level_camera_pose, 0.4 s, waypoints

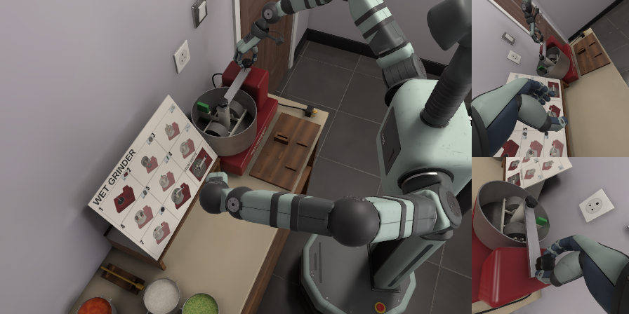R 3 1018 1084, 1 100 -2, -95 1 -32, 29, tips 13 18 104, 20 59 105, 5 61 105, -8 36 46. L -70 939 498, -1 100 0, 9 0 -100, 45, tips 12 -11 104, 18 -68 106, 3 -68 105, -10 -69 102. Base. Camera 2085, -3 83 55, 100 4 0
R501754521501600498405501468029t500500500i500500500m500500500r500500500 L482735375499600500509500400045t500500500i500500500m500500500r500500500 B500500500

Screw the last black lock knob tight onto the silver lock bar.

R500755522501600499405500469015t501518496i499492498m500491497r500499501 L483735374499600501509501400046m501500500
